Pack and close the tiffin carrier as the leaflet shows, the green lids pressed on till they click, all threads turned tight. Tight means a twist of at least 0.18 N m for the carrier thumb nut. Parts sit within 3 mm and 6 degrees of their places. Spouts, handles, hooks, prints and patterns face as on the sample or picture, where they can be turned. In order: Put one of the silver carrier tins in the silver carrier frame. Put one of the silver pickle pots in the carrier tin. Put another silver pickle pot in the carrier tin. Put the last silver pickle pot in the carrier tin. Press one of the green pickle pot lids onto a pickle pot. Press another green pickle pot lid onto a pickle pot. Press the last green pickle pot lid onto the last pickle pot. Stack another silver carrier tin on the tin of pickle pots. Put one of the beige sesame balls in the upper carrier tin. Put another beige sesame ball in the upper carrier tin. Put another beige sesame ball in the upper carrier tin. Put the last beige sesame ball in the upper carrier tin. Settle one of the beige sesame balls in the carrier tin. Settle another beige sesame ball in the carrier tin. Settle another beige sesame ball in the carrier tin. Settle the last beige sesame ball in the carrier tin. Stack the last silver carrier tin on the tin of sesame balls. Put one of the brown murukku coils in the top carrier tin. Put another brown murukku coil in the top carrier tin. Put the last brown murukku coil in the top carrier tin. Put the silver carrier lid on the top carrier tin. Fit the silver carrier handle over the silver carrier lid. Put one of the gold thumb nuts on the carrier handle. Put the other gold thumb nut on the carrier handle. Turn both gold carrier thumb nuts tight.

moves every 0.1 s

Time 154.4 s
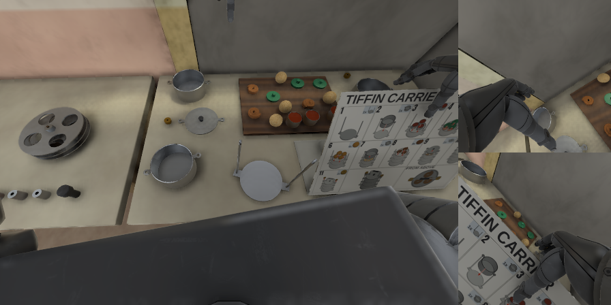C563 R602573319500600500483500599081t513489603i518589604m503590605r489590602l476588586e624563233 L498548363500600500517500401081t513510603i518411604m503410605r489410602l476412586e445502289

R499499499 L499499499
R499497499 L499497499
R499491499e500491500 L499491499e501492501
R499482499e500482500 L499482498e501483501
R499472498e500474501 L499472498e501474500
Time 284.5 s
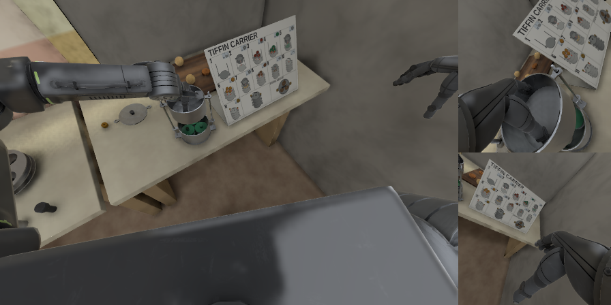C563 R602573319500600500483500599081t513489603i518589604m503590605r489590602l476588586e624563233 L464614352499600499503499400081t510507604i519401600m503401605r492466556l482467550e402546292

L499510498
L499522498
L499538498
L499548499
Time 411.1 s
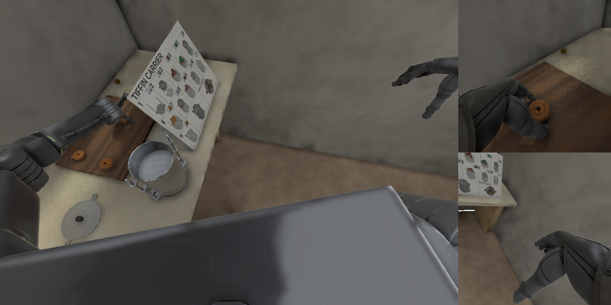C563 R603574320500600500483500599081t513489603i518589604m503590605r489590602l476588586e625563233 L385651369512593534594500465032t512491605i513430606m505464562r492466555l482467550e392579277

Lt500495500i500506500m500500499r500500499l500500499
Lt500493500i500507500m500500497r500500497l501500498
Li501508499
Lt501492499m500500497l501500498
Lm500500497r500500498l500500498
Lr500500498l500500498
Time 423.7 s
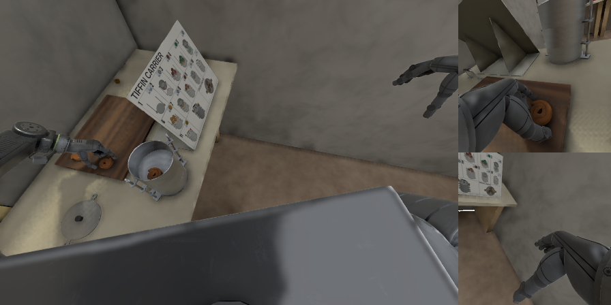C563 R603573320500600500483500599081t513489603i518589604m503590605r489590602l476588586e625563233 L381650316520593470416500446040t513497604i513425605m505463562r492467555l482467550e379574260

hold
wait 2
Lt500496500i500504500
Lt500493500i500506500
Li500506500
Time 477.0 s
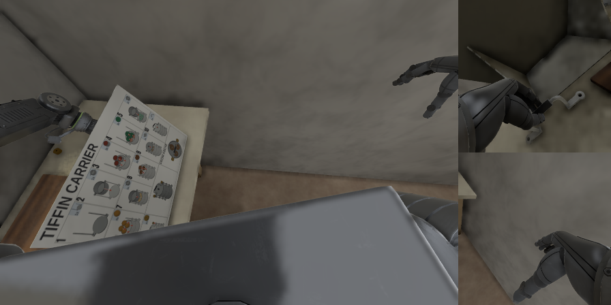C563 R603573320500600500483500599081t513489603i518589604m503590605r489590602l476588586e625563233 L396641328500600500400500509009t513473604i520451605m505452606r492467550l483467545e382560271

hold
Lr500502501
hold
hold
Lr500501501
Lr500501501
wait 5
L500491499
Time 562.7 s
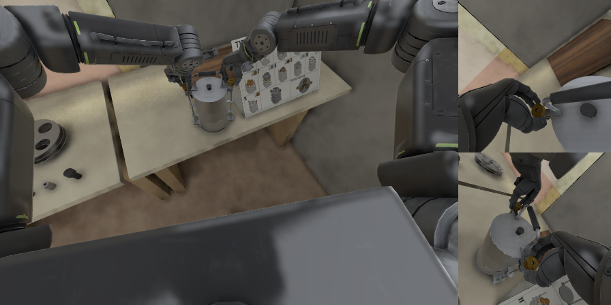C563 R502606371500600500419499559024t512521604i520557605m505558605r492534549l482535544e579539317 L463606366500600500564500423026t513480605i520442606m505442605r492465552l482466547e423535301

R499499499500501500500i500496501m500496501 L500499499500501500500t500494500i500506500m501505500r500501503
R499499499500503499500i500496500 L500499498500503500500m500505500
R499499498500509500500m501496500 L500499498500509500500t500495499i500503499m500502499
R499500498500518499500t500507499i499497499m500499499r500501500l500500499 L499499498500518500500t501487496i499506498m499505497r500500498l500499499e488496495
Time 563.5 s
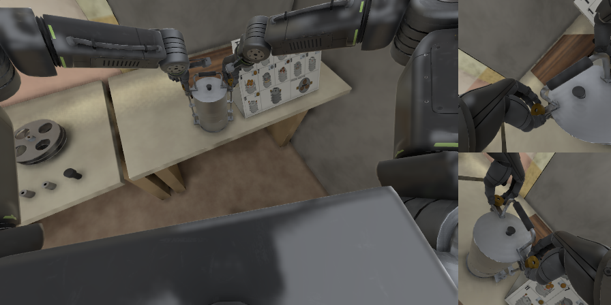C563 R501606371501600498453502588017t512525604i520554605m505556605r492533554l482533548e575535317 L463606366500600499524499403017t514476604i520446605m505446605r492466553l482467548e414534297

R500498500502572500500r500500498e455496511 L499499498500571499500r500500498
R500498500502570500500t503517494r500500498l500500498e447494510 L499498499502569499500m499510496r500500498l500500498
R501498499502559500500m499490496r500500498l500500498e448492507 L499498500503559499500
R500498498502541499500 L499498500503540498500i499513496m500511495r500500498l500500498
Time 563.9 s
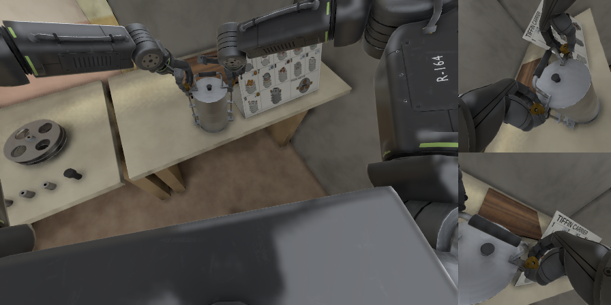C563 R502606371499600499523501597017t512524604i520552605m506555604r492534551l483533546e562534320 L463606366499600498454498411017t514475604i520445606m504445605r492466551l483467546e405538292

Rt503517495i498491497m499491497r500500498l500500498
R501498498r500500498l500501498
Rt503514496i498492498m500491497 Lt499480492i498511496m500510496r499499498l500499499
Rt503517494i498490496m500490496r499501498
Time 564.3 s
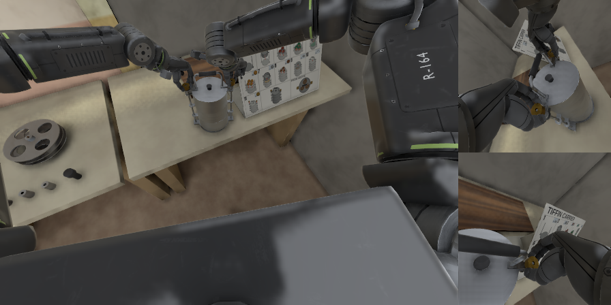C563 R502606371500600500541500591017t513524604i520553605m505555605r492533549l482533544e556532320 L463606366500600500438500422017t514476604i521446605m505446605r492466549l483467544e403541292

Rt502518494l500501499
hold
R500499498500497500500t501511497i499493498m500494498 L500498499500497500500t499487496i498506498m500506498
R500499498500490500500t500502500i500499500m500499500r500500501l500499500 L500498499500490500500t500498500i500501500m500501500
R500499498500478500500t500499500i500501500m500501500 L500499498500479500500t500501500i500499500m500499500e506488502
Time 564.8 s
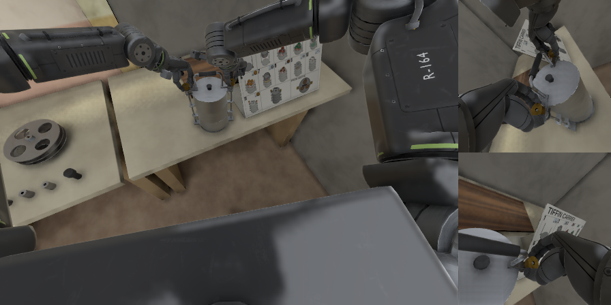C563 R502606371500600500539500592018t513523604i520554605m505555605r491534548l482534543e557532320 L463606366501600500440500420018t514476604i520446605m505445605r491466548l482466544e404540292

R501499498500462501500t500498500i500501500m500501500l500499501 L500499498500463501500t500501500i500499500m500499500e509489504
R501499498500449501500t500498500i500502500m500502500 L500499498500449501500t500502500i500498500m500498500
R501499499500438500500e544501491 L500499499500437500500t500502500i500498500m500498500
R501500498500431500500 L500499500501430500500m500499499
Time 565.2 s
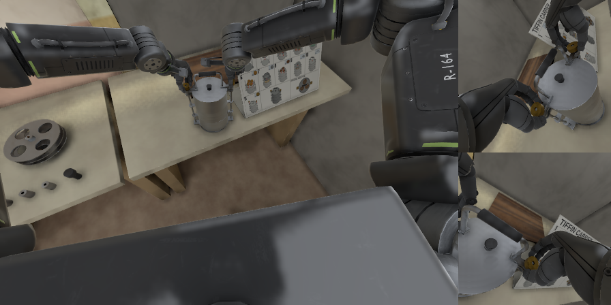C563 R501606371500600499495501600023t513521604i520557605m505557605r491534549l482533544e567532319 L463606366499600498480498402024t514478604i521442606m505441606r491466548l482466544e407537293

R500499498500429500500 L500498501502429500500e544493521
R500499499500432501500 L500498500502431500500m500501500
R500497501502443503500 L501498500502443501500t500501500i500499500m500501500r500500502l500500501e546496518
R500497501502462503500m500500499 L501498498501461501500i499499500r500500503
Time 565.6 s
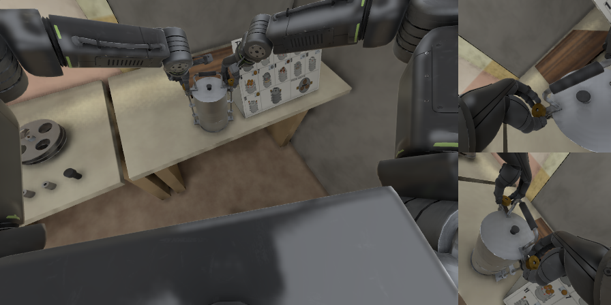C563 R501606371502600498431503573024t513521604i520557605m505558605r491534549l482533544e576535317 L462606367501600499549499413025t514480604i521442606m505442605r491466548l482466544e419535299

hold
Ri500501500r500499501l501500501 Ll500500501
Rr500500502 Lt499500500r500500503l500500501
Lm500499500l501502503
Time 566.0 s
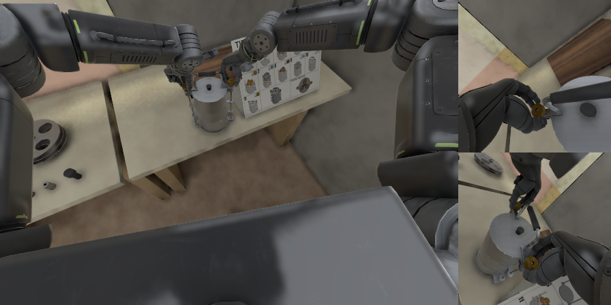C563 R502606371500600500420500560025t513521604i520557605m505558604r492534550l482533544e578538317 L463606366500600500564500423026t514480604i520441606m505442605r491466551l482466545e424535300

Ri500501500m500500501r500500503l500499502 Lr500499503
Rr500500503 L500500499r500500502
Rt499505500i500495500m501496501r500500505l500500505 L500500499500501500500t500495500i500506500m500504500r500501502l500499503
R499499499500501500500m501495500 Lr500501502
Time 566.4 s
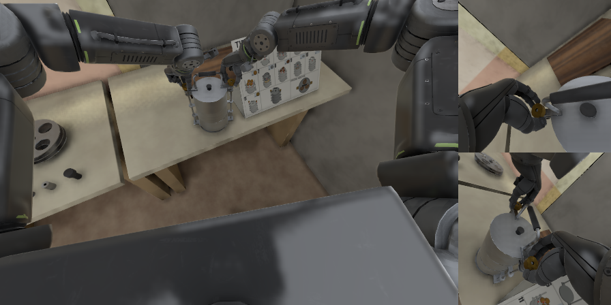C563 R502606371500600500420500560024t513521604i520558605m505558605r492534553l482532547e578538317 L463606366500600500564500423025t513479604i520442606m505442605r492466554l482468548e424535300

R499499498500505500500i500495500m500495500 L500499499501505500500m500504500l500499502
R499499499500511500500t501506498i499498499m500497498 L500499499501511500500t500499500m500499500
R499500498500523500500t502515495i499495498m499494497r500500498l500500498e495495501 L500499499500523500500t500492498i499506498m500503499r500500499l500500499
R499500498500538499500t503523492i498491497m499490495l501500498 L500500499500539500500t501483495i498510497m500507498r500500497l500500498
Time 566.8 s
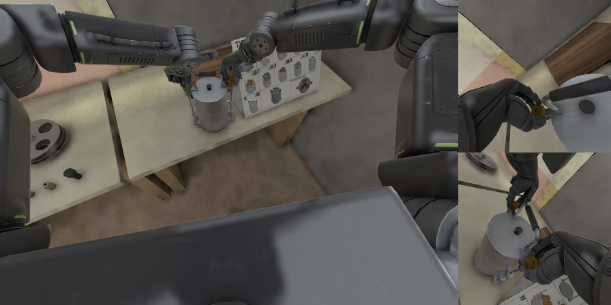C563 R501606371500600500426500567020t512523604i520555605m505555605r492534555l482533550e577536317 L463606366500600500556500417021t513477605i520445606m505444605r492466556l482467550e422535300

R499499498500553500500t503522493 L499500499500553500500t502477492i498513496m499510496e463500484
R499498499501565500500t503521493i499490497m500489496r500500498l501501498 L499499498500565499500t502481494i498510497m500508497l501500498
R499498500502571500500i498489497r500500498 L499499498500571499500i499511497m500508497r500500498l501499498
R499498500502571500500i498489496r500500498l500500498e453498511 L499499498500570499500t502479493i498512496m500509497r500500498
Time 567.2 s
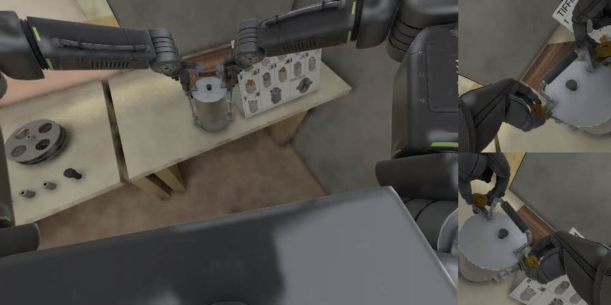C563 R502606371500600498476502597017t512525604i520555605m505556605r492534553l483534547e571534318 L463606366499600498499498400018t513476604i520446606m505445605r492466553l482467547e410535295

R499498499502568500500r500500498l500500498e446497510 L499499499501567499500t501478492i498513496r500500498l500500498
R500498499502554499500e453494506 L499498500503553498500t501479492m500511496r500500498l500500498
R500498498502535499500i499490497r500500498l500500498 L500498500503534498500r500500498
hold
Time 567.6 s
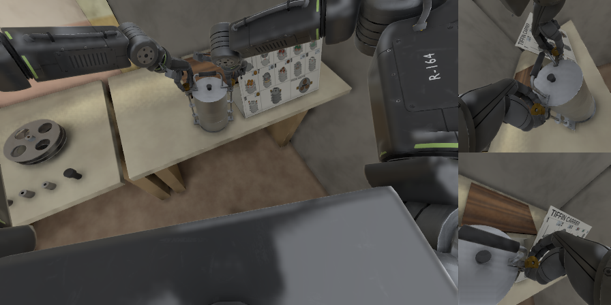C563 R502606371500600500536500593017t512525604i520554605m505555605r492534551l482534545e559533320 L463606366500600500442500418017t514475604i521446606m505445605r492466550l482466545e404540292

Rr500500498l500501498 Lm500510496r500499498l500499498
Lt500480493m500509497
Rt504517494i498491497m500490496r500501498
Rt504514496i498493498m500492497l500501499 L500499499t500481493i498511496m500508497r500499499l500499499
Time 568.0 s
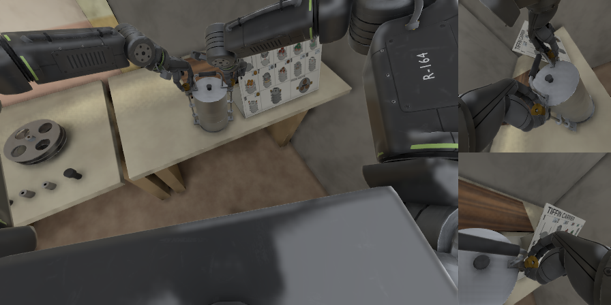C563 R502606371500600500541500591017t512525604i521554605m505556605r492534548l482535543e557533321 L463606366500600500438501422017t514476604i520446606m505446605r492466548l482465543e403542292

Rt504513496 Lt500483494i498510497m500507497
R500498499500495500500t502506498i499497499m500496498 L500499499500495500500t500491498i499505499m500503499
R500499499500488500500t499500500i500499500m500499500r500499501l500499501 L500499499500488500500t500499500i500499500m500499500r500501501l500501500
R500499499500474500500t499499500i500501500m500501500 L500500498499474500500t500501500e508487503
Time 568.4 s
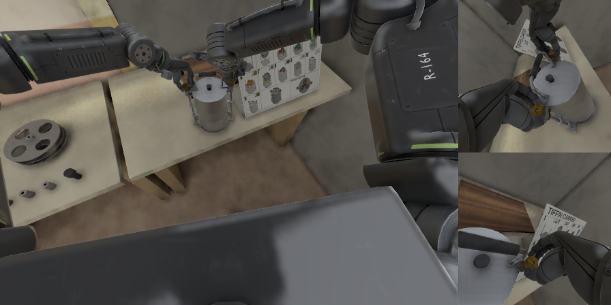C563 R502606371500600500538500593019t512524604i520555605m505556605r492535548l482535543e557533321 L463606367500600500441501419019t514477605i521445606m505445605r492465548l482465543e403541292

R500499499500459500500t499499500i500501500m500502500 L500500498499459501500t500501500i500498500m500498500
R500499499499445500500t499499500i500502500m500502500e539500493 L501500498500446500500t500502500i500498500m500498500
R501500498499435500500t499498500i500502500m500502500 L501499499501435500500t500503500i499497500m500497500
R502500498499430500500e539504491 L501498500502429500500m500497500
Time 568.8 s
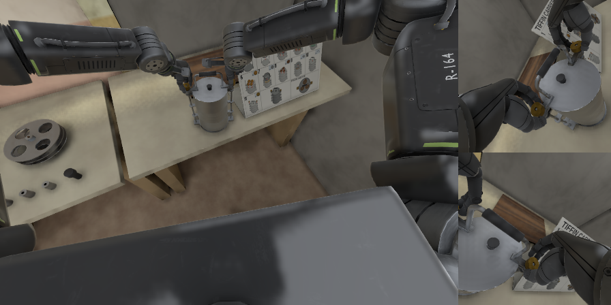C563 R501606371501600499490501599024t512521604i521557605m505558606r492534549l481534544e568532319 L463607366500600498485498401024t513479605i521442606m505442605r492466549l481466543e408536294

R502500498500430501500 L501498501502429500500
R501498500501433502500 L501498500502432501500m500500499e549499521
R500497501502448503500 L500498499501448501500m500501500r500500502l500500502
Rr500500501 L500499498501467501500t500499500i500500499r500499504l500501503
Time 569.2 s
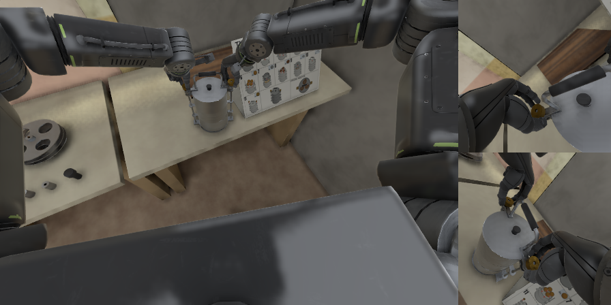C563 R501606371502600498428503570025t511521604i521557605m505559606r492534549l482534544e576536317 L463606367501600500552500415027t513481605i520441606m505441605r492466549l481466543e420535299

R499498500502484503500t501500500i500501500r500500502l500500502 Ll501501505
R499498499 Lr500500503
Rl500500502
Rr500500502 Lt499500500r500500502l500500501
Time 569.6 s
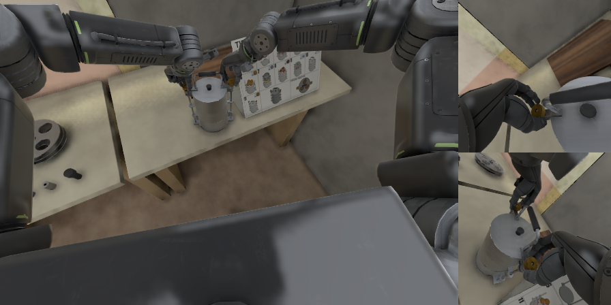C563 R501606371500600500419500559026t512520604i521558605m505559606r492534550l481534545e578538317 L463606367500600501563501423026t513480605i520441605m505441605r492466553l482467548e424535301

Ll500500501
Ri499499500m500498500r500500505l501499504 Lt499499500m500501500r500500502l500500502
R500500498500501500500i499495500m500494500 L500499498t500495500i500504500m500505500
R500500498500502499500 L500499498500502500500
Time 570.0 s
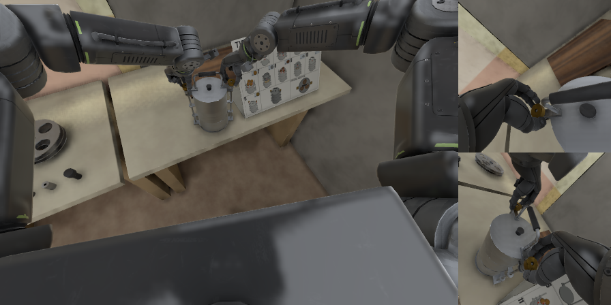C563 R501606371499600500419499559024t512520604i520557605m505557606r492533555l482533549e578538317 L463606367500600500564500423024t512479605i520441605m505443605r492466555l482467550e424535301

R500500498500507499500i500495500m500495499 L500499498500507500500t500495500i500504500m500505500
R499499499500513499500t501508498i500498499m500497498r500500499 L499499499500513500500t500500499i500504500m500500499
R500500498500528499500t502514497i499495498m500495497r500500497l500500498e494494501 L499499499500527500500t500492498i499502499m500504498
R500499498500543500500t502515496i499495498m500494497 L499499498500543500500t501483495i499505498m500508497r500500498l500500498
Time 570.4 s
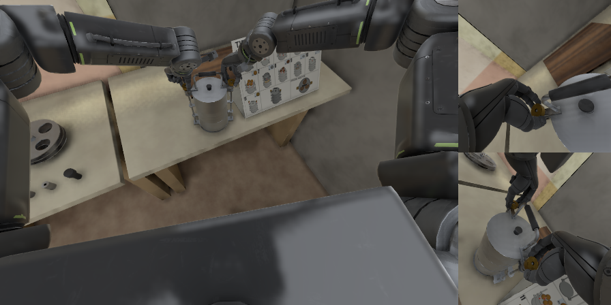C563 R501606371500600499427501568020t512522604i520554605m505554605r492534555l482533549e577536316 L463606366500600500554500416020t513478605i520445605m505445605r492466555l482467550e421535300

R500499498500558500500t502516496i499494498m500493497l501500498 L499499498500557500500t501481494i499505498e461501483
R499499499501568500500t502516495i499491497m500491496r500500498l501500498 L499499498500568499500t501481494i499506498m500508497r500500497l501500498
R498498500502572500500t503517495i499489497m499489496r500500498 L499499498500572499500t501480493i499507498m499510496l501500498e464506482
R499498500502570500500t503518494r500500498l500500498e450496511 L499498499501570499500t500479492i499509497m499511495r499500498
